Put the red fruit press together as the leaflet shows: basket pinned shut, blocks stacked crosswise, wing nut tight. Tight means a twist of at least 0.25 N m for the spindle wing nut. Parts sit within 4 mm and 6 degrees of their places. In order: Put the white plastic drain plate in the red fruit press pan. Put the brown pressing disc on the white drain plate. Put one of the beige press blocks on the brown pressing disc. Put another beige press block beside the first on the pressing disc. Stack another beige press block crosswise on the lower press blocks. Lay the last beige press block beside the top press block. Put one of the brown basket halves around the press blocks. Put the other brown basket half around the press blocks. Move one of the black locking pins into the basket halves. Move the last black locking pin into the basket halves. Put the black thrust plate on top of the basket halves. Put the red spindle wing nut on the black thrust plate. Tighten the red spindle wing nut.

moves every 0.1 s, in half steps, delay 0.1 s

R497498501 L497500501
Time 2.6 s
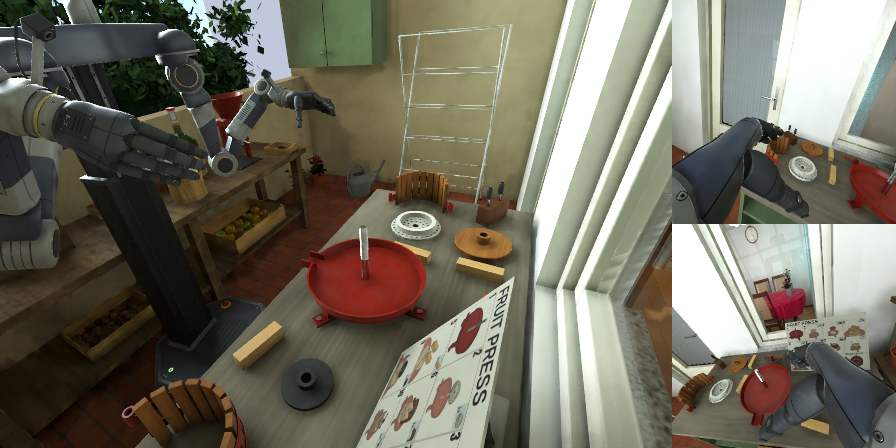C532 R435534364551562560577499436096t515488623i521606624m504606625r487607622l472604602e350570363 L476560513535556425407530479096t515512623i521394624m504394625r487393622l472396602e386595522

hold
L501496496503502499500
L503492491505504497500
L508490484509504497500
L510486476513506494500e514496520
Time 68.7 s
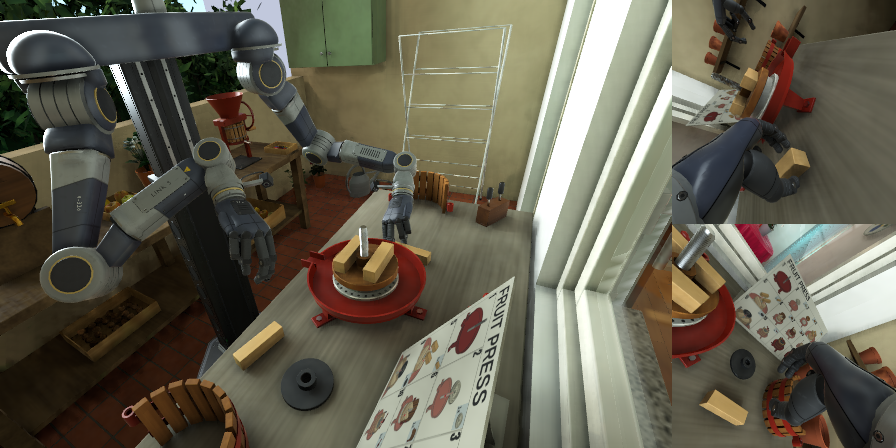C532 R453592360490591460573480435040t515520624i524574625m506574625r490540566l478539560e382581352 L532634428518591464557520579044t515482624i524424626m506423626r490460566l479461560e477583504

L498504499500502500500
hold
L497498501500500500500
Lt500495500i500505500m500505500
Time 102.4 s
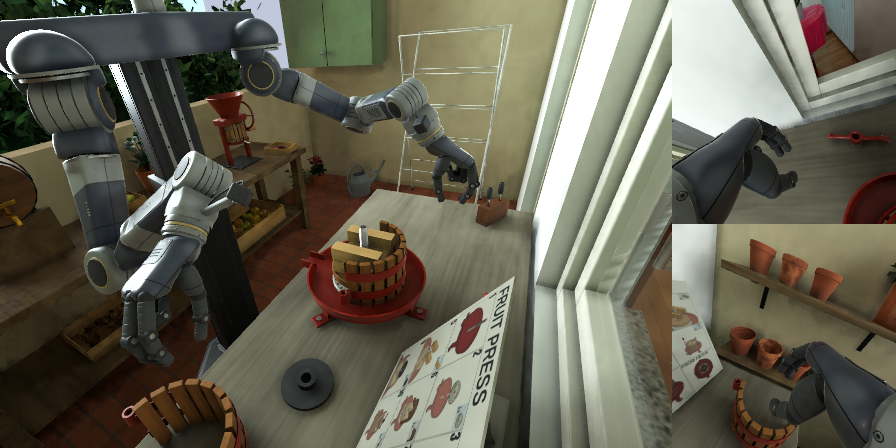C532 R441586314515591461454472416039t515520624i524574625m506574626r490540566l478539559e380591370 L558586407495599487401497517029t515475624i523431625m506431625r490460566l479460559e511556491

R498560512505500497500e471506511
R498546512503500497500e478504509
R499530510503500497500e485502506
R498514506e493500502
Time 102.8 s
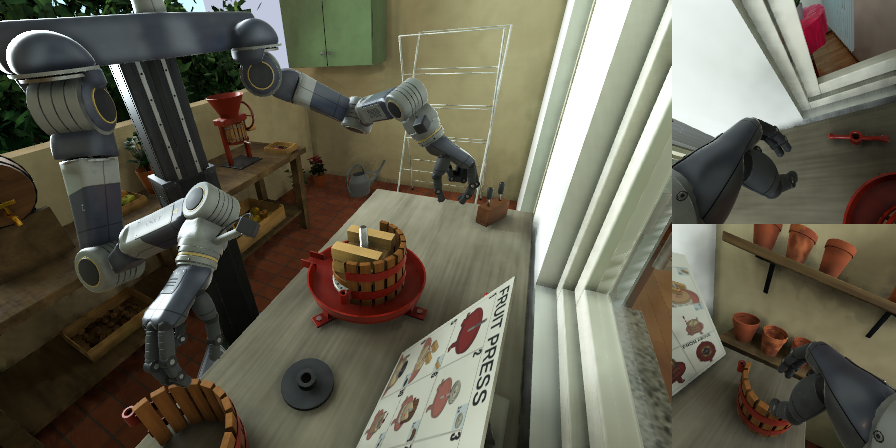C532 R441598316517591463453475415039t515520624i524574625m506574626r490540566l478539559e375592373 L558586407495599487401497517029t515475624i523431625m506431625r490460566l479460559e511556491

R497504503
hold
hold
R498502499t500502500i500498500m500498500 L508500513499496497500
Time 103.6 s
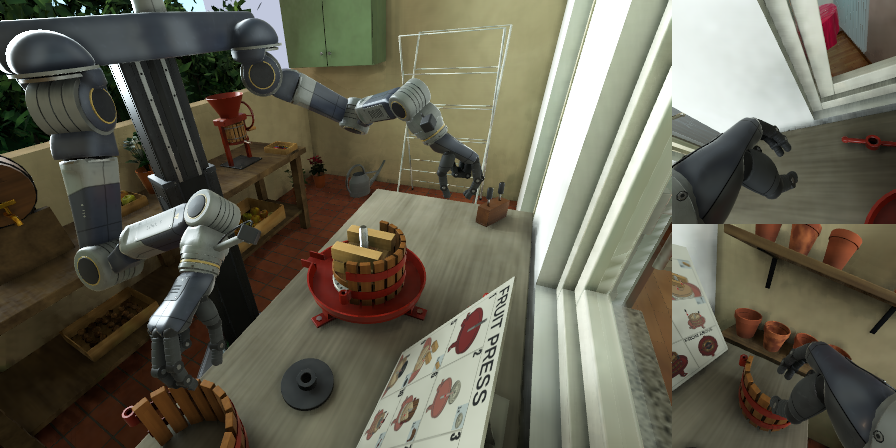C532 R441601317518592464454476415033t515523624i524572625m506571625r490540566l478539559e374592374 L564586414500599485400501509030t515476624i523430625m506430625r490460566l479460559e509558494

R497504501t500501500i500499500m500499500r500499500l501500500 L561502575498478487500t500502500i500498500m500498500e483506530
R498502499t501507498i500496499m500496499r500500499l500500499 L563502576496478486500e484506528
Rt500497501i500499500m500500501r500500501l500500501 L563502576496476486500t500502500m500498500e485506525
Rt500503500i500498500m500499500 L562502578496476486500i500499500e487506519
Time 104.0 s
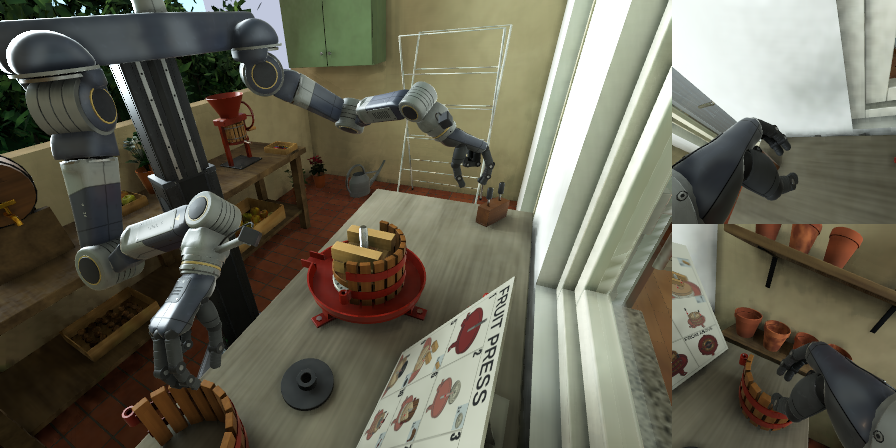C532 R441601317518592464454476415024t515529623i524568625m506567625r490540565l479539559e374592374 L580587432514598484401512490035t515478624i523428625m506428625r490460566l479460559e505559503

Rt500508499i499496500m500497499r500501498l500501498 L562502578496476486500t500502500i500499500m500499500e489504515
Rt500498500i500500501m500501500r500500501l500500501 L563502576497476484500i500499500m500499500e492504512
Rr500500501l500500501 L562502574499478485500i500498500m500499500e496502507
Ri501502500m500502501 L555502569498480487500i500499500e497502503
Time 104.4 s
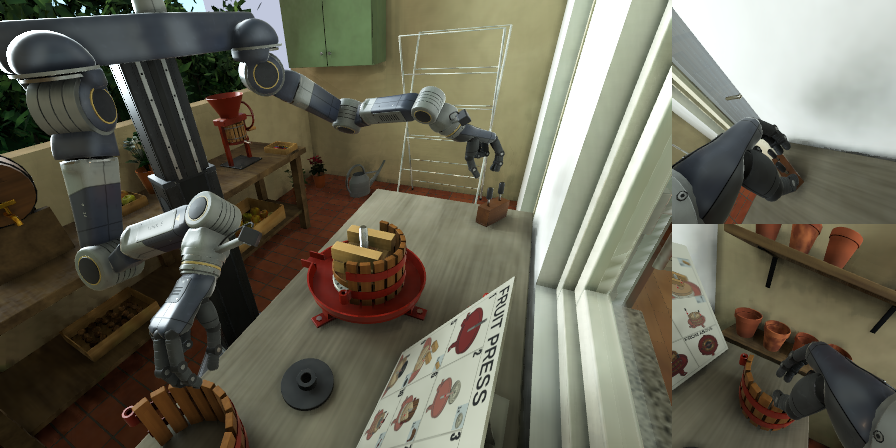C532 R441601317518592464454476415024t515528624i523568626m506568625r490540566l478539559e374592374 L595588449526595485406522473038t514480624i524427625m507427625r490460566l479460559e503560506

L547500560497482489500t501501500i500499500m500499500e500498500
L536500544499486491500
L524498529498490493500t500501500
L513498517499494496500
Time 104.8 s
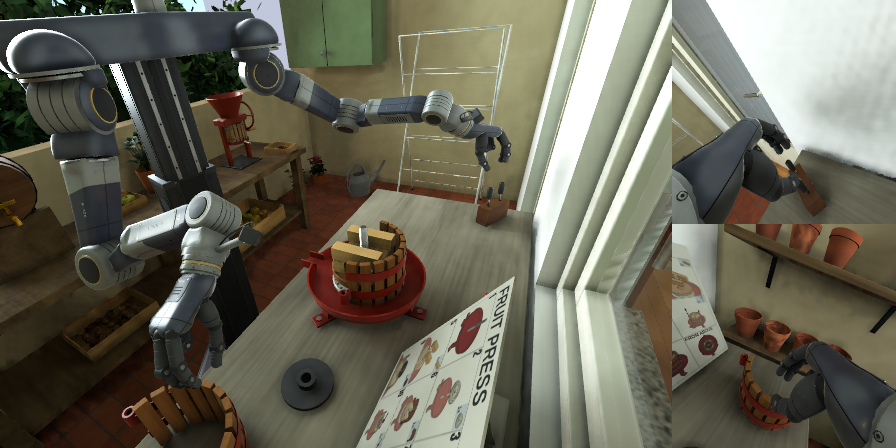C532 R441601317518592464454476415027t515526624i524568625m506568625r490540566l478539560e374592374 L604588459534593487411527462039t515480624i524426625m507426625r490460566l479460559e503560506

L505498510501496498500
L501496504501498498500
L497498501
hold
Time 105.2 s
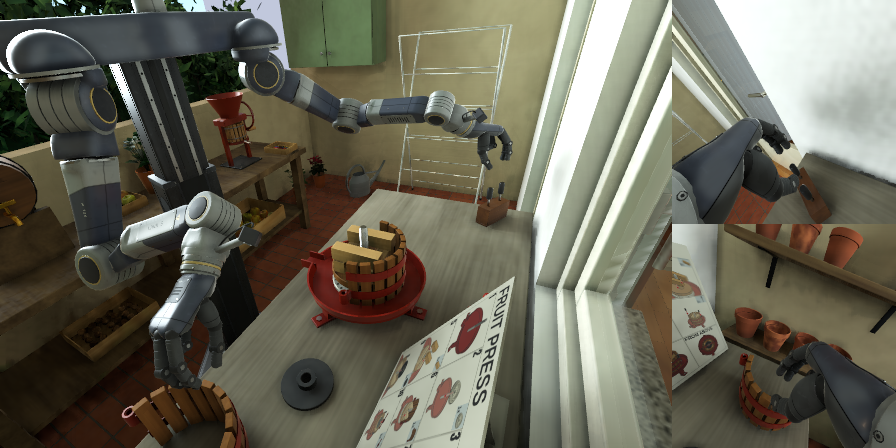C532 R441601317518592464454476415027t515526624i524568625m506568625r490540566l478539560e374592374 L606588460535593488412528461040t515481624i524426625m507426625r490460566l479460559e503560506

hold
R497516501
R498534499
R496546499
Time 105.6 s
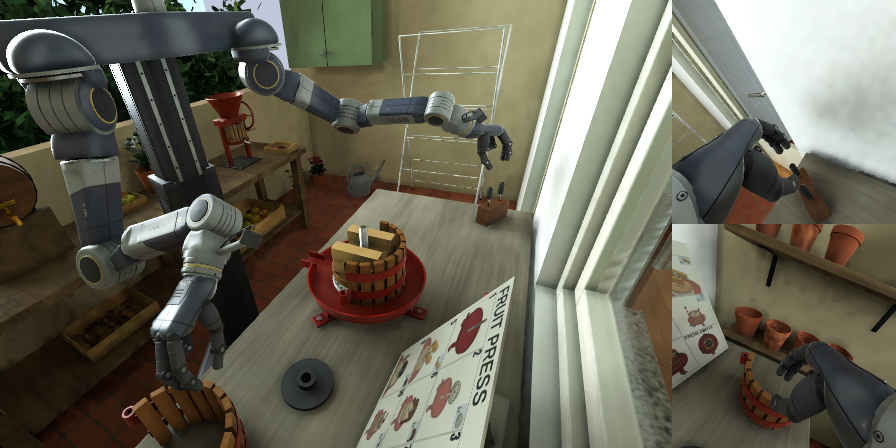C532 R442605317518592464454476415027t515526624i524568625m506568625r490540566l478539560e373593377 L606589460535593488412528461040t515481624i524426625m507426625r490460566l479460559e503560506

R496548501
R496544501
R497536501
R497524501
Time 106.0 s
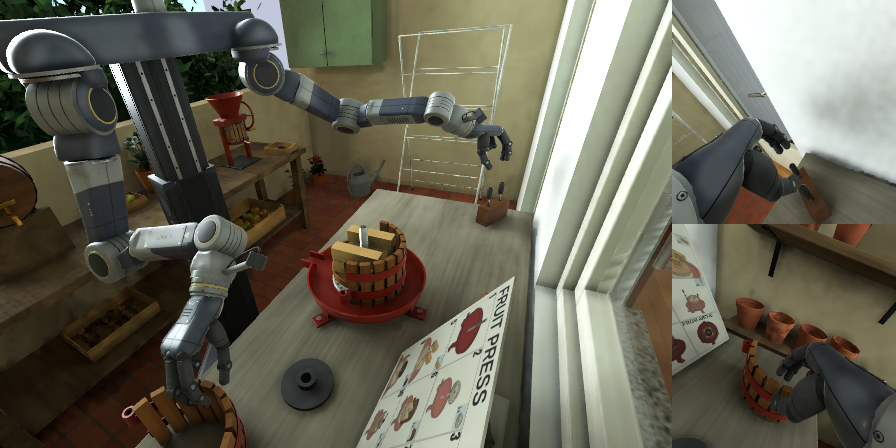C532 R441614317518592464454476415027t515526624i524568625m506568625r490540566l478539560e372594382 L606589460535593488412528461040t515481624i524426625m507426625r490460566l479460559e503560506

R498514499
hold
hold
R496500501t500503500i500496500m500496500
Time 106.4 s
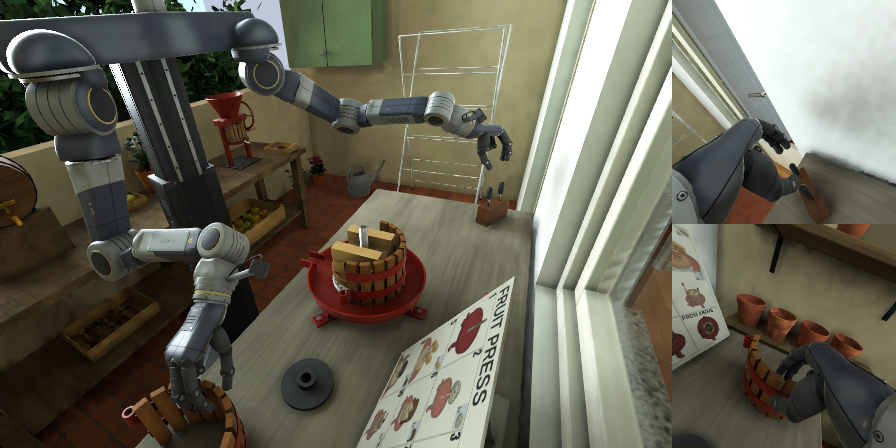C532 R442616317518592464454476415027t515526624i524568625m506568625r490540566l478539560e372594384 L606589460535593488412528461040t515481624i524426625m507426625r490460566l479460559e503560506

Rt500504500m500495500
Ri500495500m500495500
Rt500503500i500495500m500495500
Rt500503500i500495500m500495500
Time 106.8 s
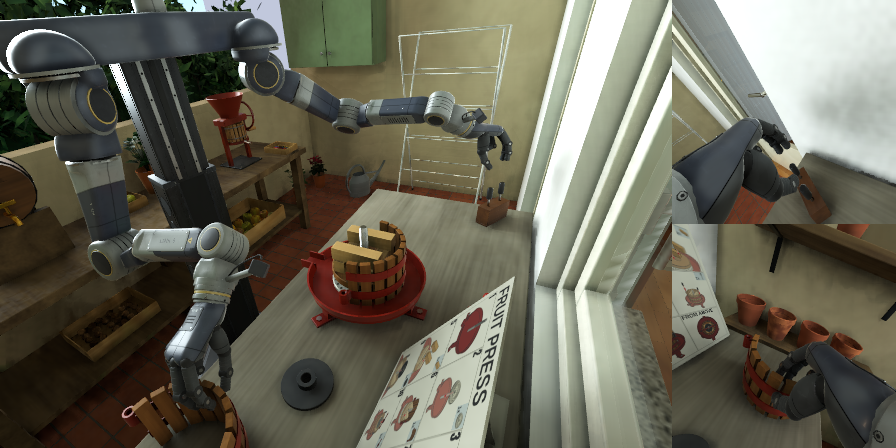C532 R441616317518592464454476415018t515530624i524563625m506562625r490540566l478539560e372594385 L606589460535593488412528461040t515481624i524426625m507426625r490460566l479460559e503560506

Ri500495500m500495500
Rt500503500i499495500m500495500
Rt500498500i499495500m500495500
Ri500499500m500495500
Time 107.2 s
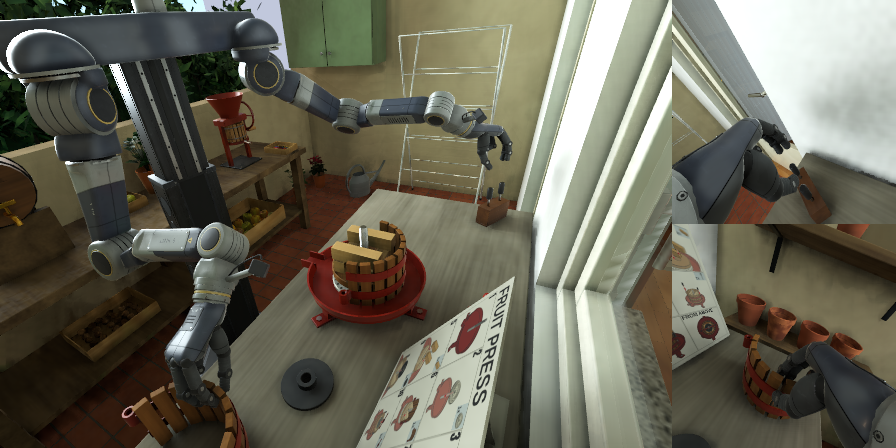C532 R441616317518592464454476415011t515531624i524558626m506557626r490540566l478539560e372594385 L606589460535593488412528461040t515481624i524426625m507426625r490460566l479460559e503560506

Rt500501500i500498499m500499499
Rt500510498i499495498m500496497r500500499l501500499
Rt501519495i498491497m499493496r500500497l501500497
Rt502523492i498488496m499489495
Rr500500497l501500497
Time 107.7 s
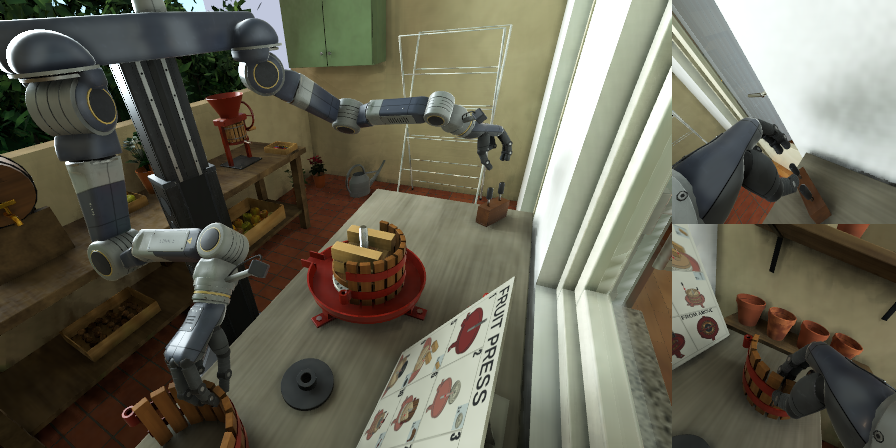C532 R441616317518592464454476415008t515532624i524556625m506555625r490540565l479539558e372594384 L606589460535593488412528461040t515481624i524426625m507426625r490460566l479460559e503560506

Ri497487495m499489494r500500497l500500498
Rl500500498
Rr500500497l500500498
R498496499
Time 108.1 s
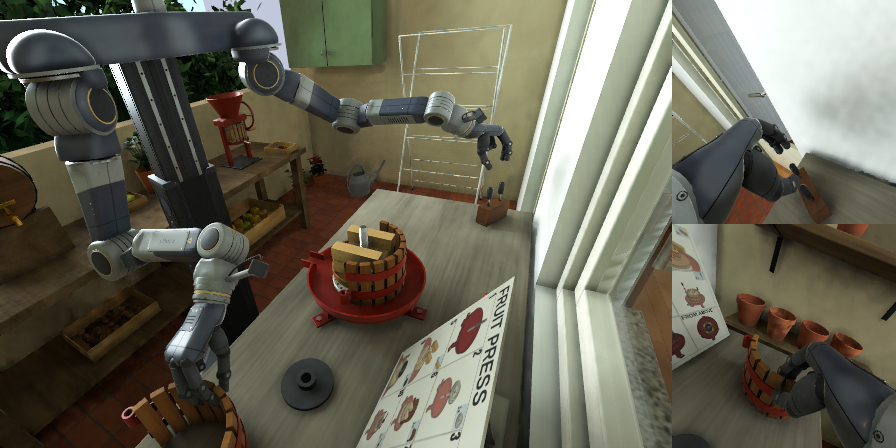C532 R441616317518592464454476415007t515533624i523556626m506554625r490540561l479539555e372594384 L606589460535593488412528461040t515481624i524426625m507426625r490460566l479460559e503560506

R497482501i498488495r500501497l500501498e499498477
R497462503e501496471
R501438511500494500500
R508420522500488500500t502522492r500501498l500501498
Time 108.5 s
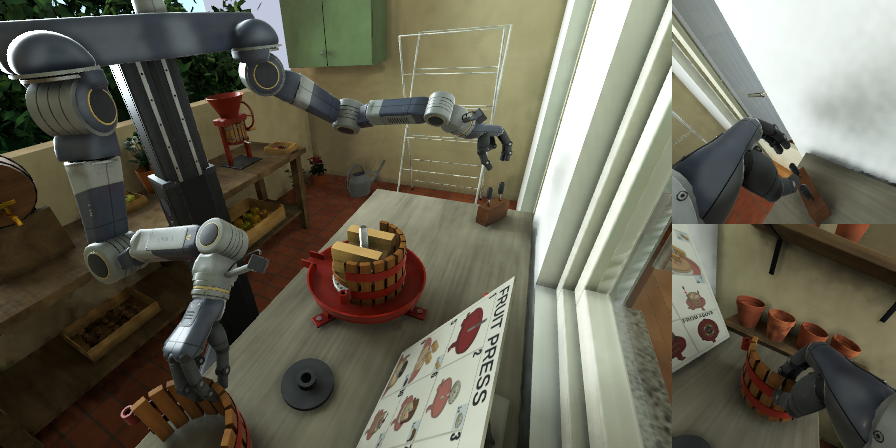C532 R442613317518592464454476415007t515533624i523556626m506554625r490541558l479540553e372594381 L606589460535593488412528461040t515481624i524426625m507426625r490460566l479460559e503560506

R513408532498484499500
R515404537498480499500
R516402539499478502500m500489495r499501499e525478437
R516402539499478502500e536474430
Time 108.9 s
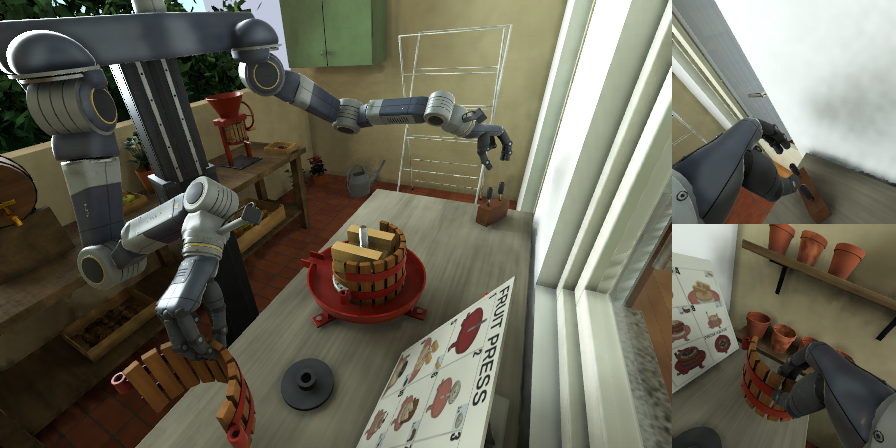C532 R445594323522592467464476410007t515533624i523556626m506554625r490542556l478541551e375592374 L606588460535593488412528461040t515481624i524426625m507426625r490460566l479460559e503560506

R517404537498478499500e551478448
R517406537498480499500e567488482
R516416535500482500500e578500524
R514430532500482500500e579506554
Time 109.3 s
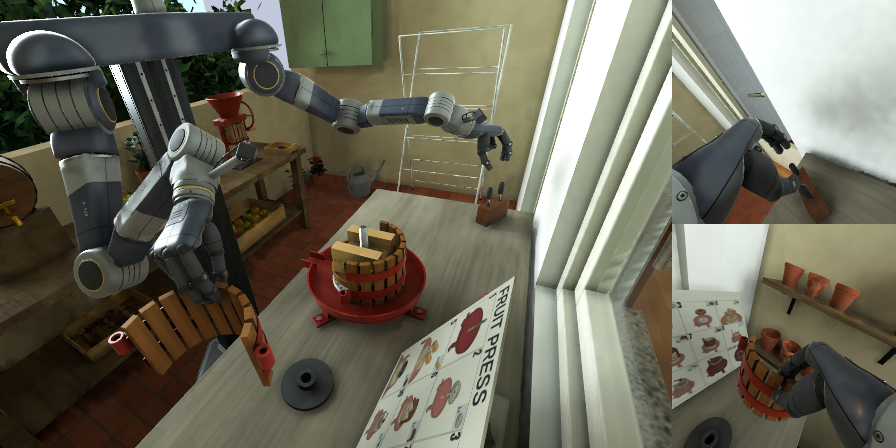C532 R450571333527592470481475405007t515533624i523556626m508555626r490542556l478541551e390588367 L606588460535593488412528461040t515481624i524426625m507426625r490460566l479460559e503560506

R512438534498482499500e578504564
R517436544498478499500e581496565
R524436554498470499500e583488568
R530448563498466499500e566486562
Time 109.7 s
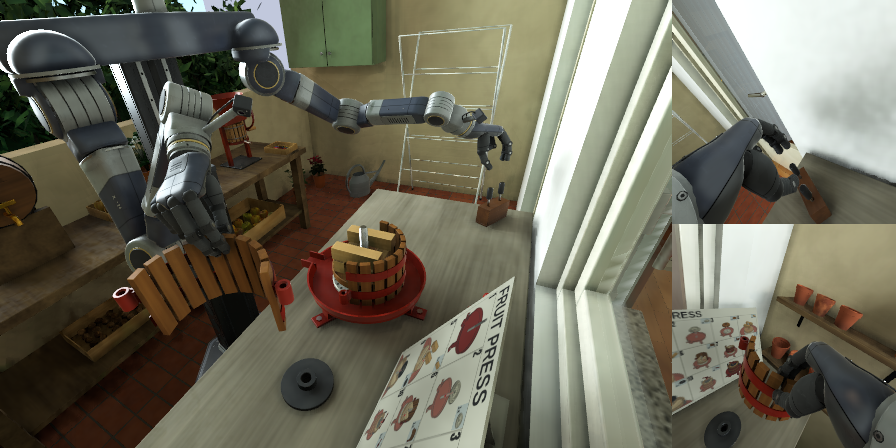C532 R453559340531592474493475403007t515533624i523556626m508555626r490542556l478541551e403588377 L606589460535593488412528461040t515481624i524426625m507426625r490460566l479460559e503560506

R530462567498464499500e546488551
R528476566498464499500e528492548
R528486566498464499500e518498548
R531494565498464499500e507502549
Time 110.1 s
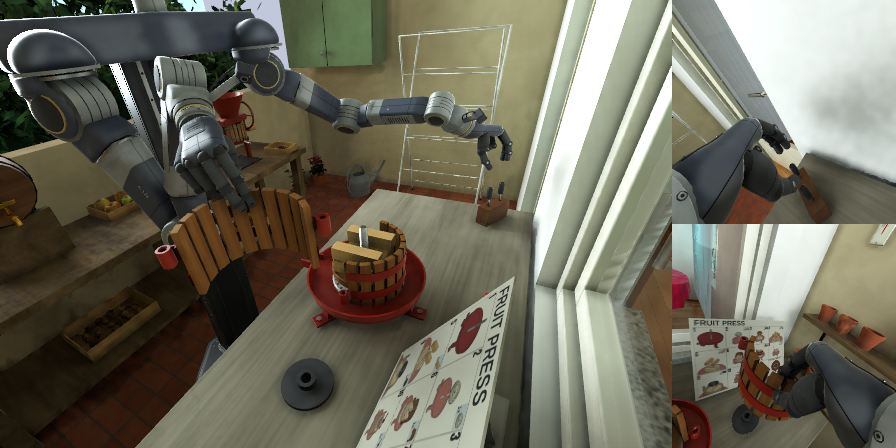C532 R462551356537591484522474406007t515533624i523556625m508555626r490542556l478541551e415585392 L606589460535593488412528461040t515481624i524426625m507426625r490460566l479460559e503560506

R531500565499464497500e497504539
R530504567499464497500e487508525
R530510567498464499500m498488493r500501500
R529516565500464500500
